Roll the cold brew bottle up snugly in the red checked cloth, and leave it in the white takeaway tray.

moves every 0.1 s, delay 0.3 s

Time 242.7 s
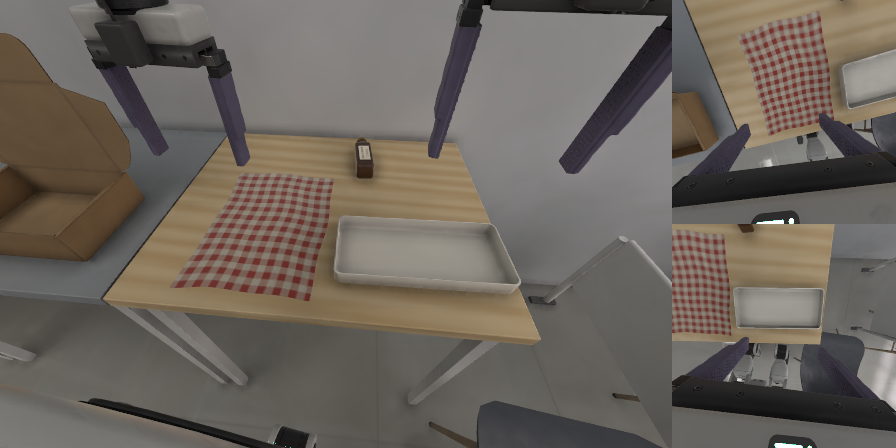C547 R544539311500600500598500478128e595485257 L448553336500600500598500478128e392498288

hold
B502500505
B508500517
B516500533
R499501502 L499501501 B524501547
B529502558
R499500501 L498501500 B532502565
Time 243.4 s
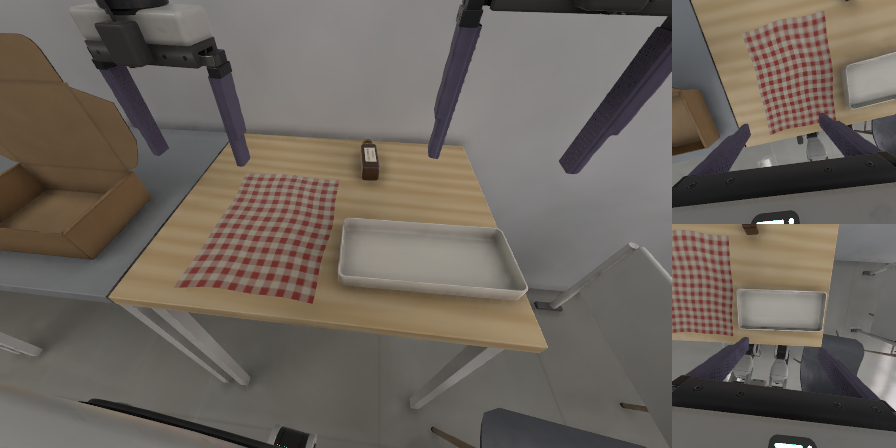C547 R544539311500600500598500478128e595485255 L448553337500600500598500478128e393498289

B533502567
R499500500 B532502565
B529502559
B524501549
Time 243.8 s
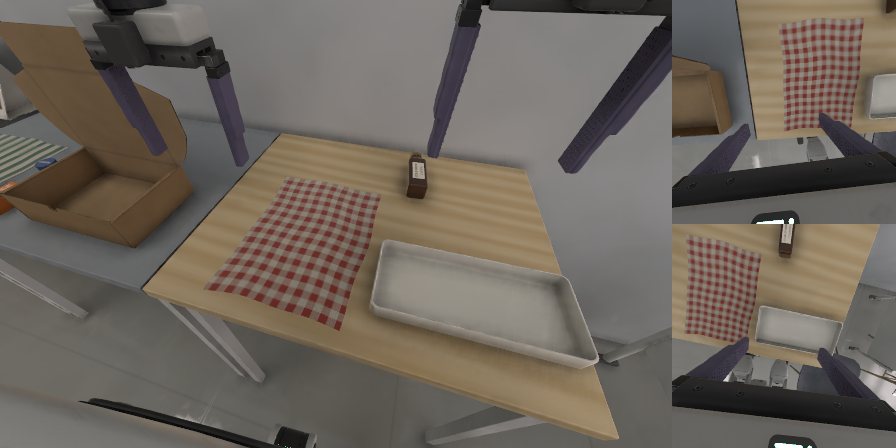C547 R544539312500600500598500478128e595485257 L448553336500600500598500478128e392498288

L501499500 B517500535
R501499499 B509500519
R502499498
L501499499
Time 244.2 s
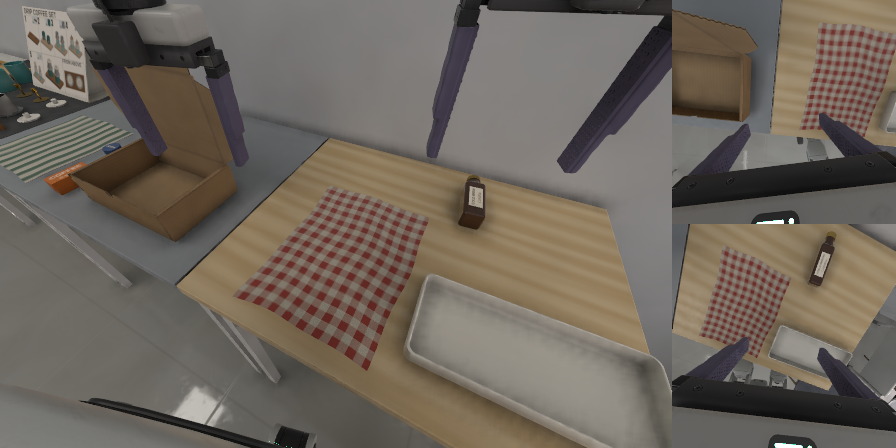C547 R544539312501600500598499478128e595485255 L448554336500600500598500478128e393498288

hold
hold
hold
hold
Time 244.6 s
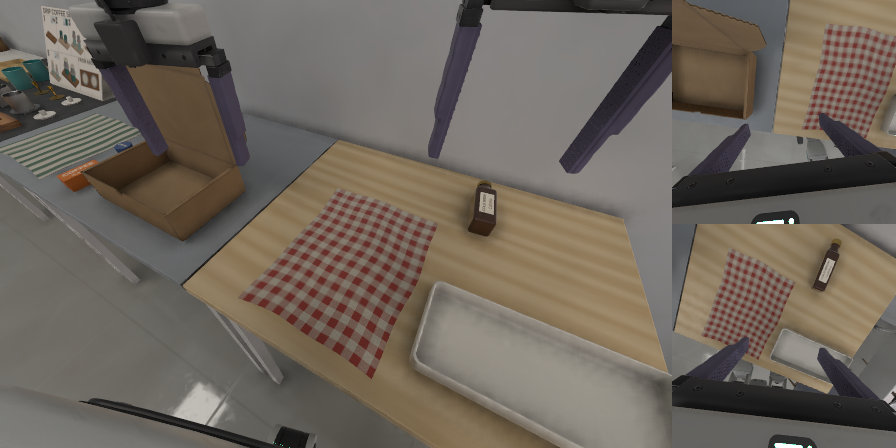C547 R544539311500600500598500478128e595485258 L449553336500600500598500478128e392498288

hold
R508509509501501500468
R516519519501503500500
R524528529501504499500
R530534536502505499500
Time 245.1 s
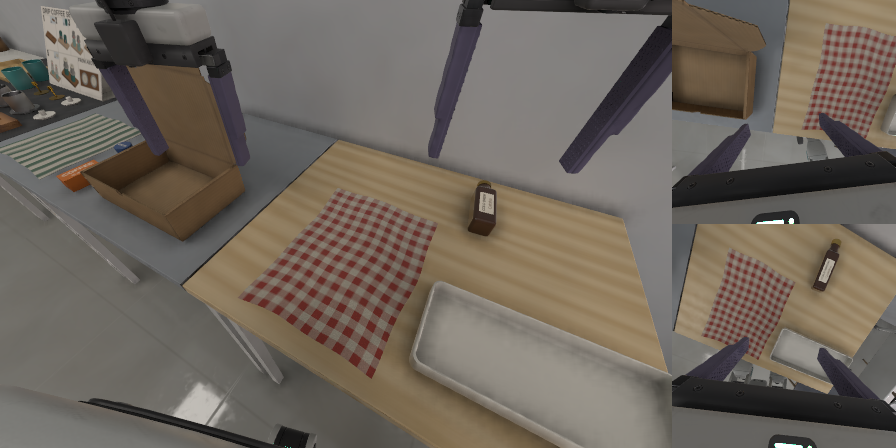C547 R545539312500600500598500478128e595485257 L449553336500600500598500478128e392498288

R532537538503505499500e506518511
R533537538503505499500e504518511
R532537539503506499500e502520513
R532537539504506499500
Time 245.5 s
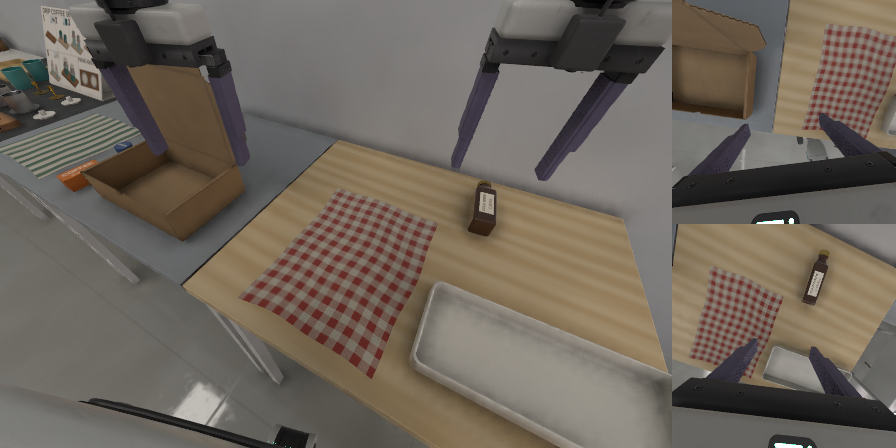C547 R556553325501600502596500472096e598492262 L449553336500600500598500478128e392498288

R532537539504505499500
R532537538503505499500
R528537534503504499500
R523537528502503499500
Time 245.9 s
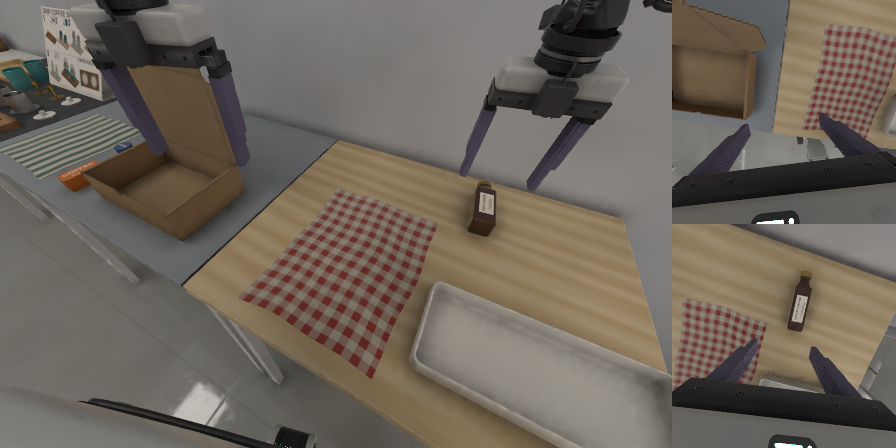C547 R571569342502600506593500464096e599501268 L448554336500600500598500478128e392498288

R515531519502502499500
R508523511
R503512505
hold
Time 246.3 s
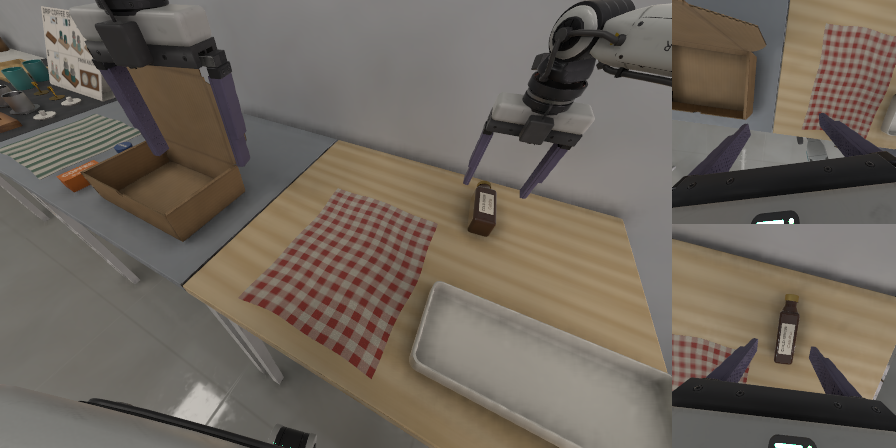C547 R582586355504600508591500458096e595513276 L448554336500600500598500478128e392498288

hold
hold
hold
hold
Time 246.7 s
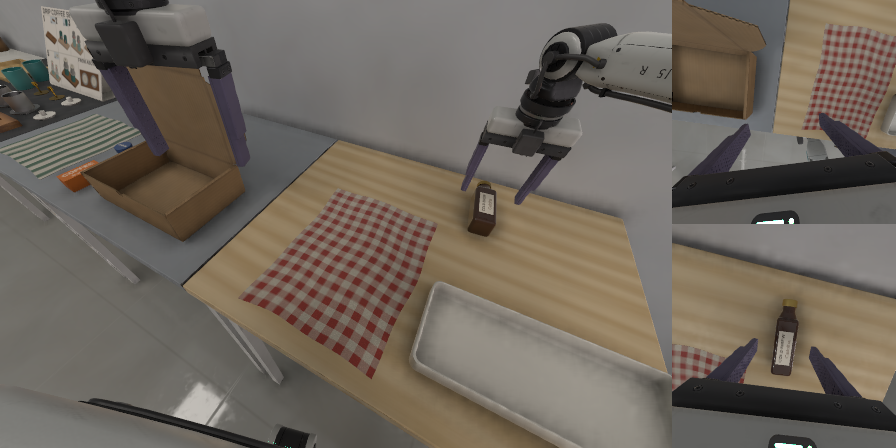C547 R584590357504599509591500458096e594517277 L448553336500600500598500478128e392498288

R500509500500499500491
R500518500
R501524500
R500525501
R500523500
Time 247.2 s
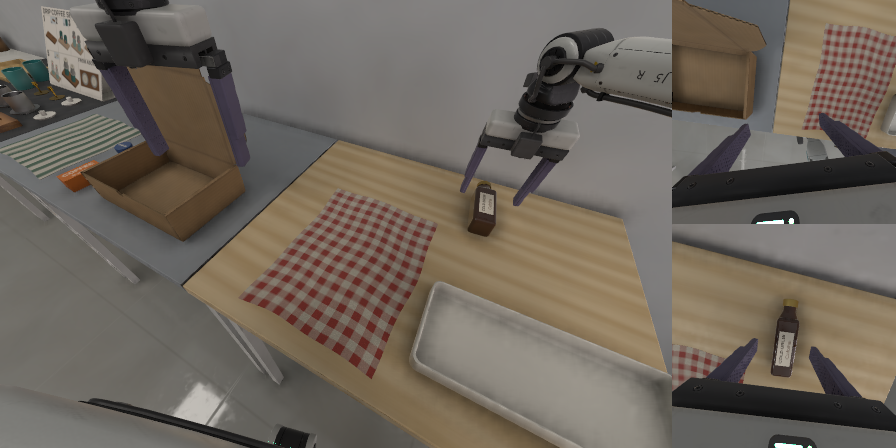C547 R584593357504599509591500459096e595518277 L449553336500600500598500478128e392498288

R500519500500500500460
R500511500500500500460
R500503500500499500460
R499499500500499500460
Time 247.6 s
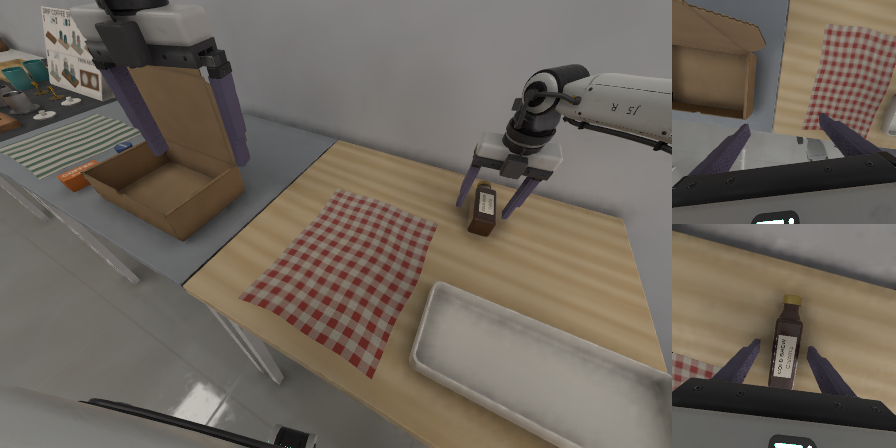C547 R584603357504599509591500459077e595523278 L449554336500600500598500478128e392498288

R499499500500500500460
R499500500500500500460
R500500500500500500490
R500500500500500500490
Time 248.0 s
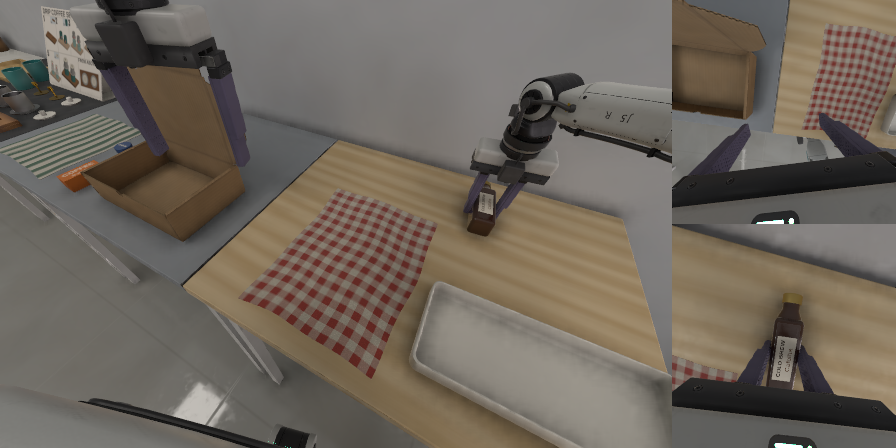C547 R584605357504600509591500460046e595524279 L448553336500600500598500478128e392498288

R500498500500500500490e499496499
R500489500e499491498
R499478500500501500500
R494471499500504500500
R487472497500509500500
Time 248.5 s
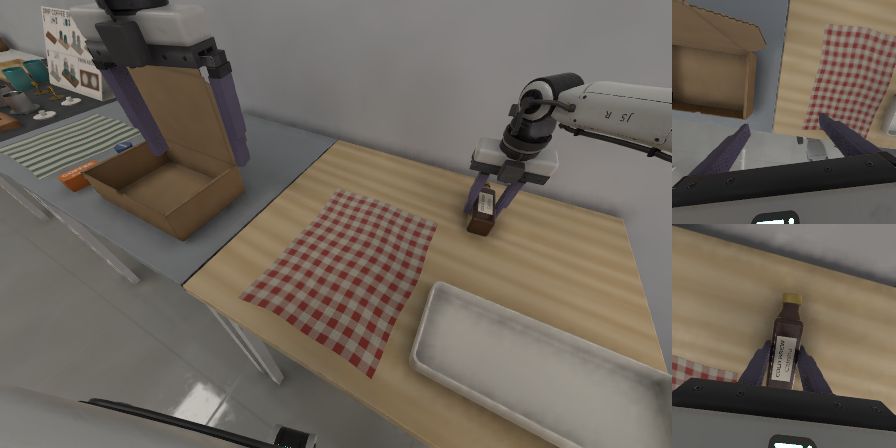C547 R584605357504600509591500460045e595524279 L448553336500600500598500478128e392498288

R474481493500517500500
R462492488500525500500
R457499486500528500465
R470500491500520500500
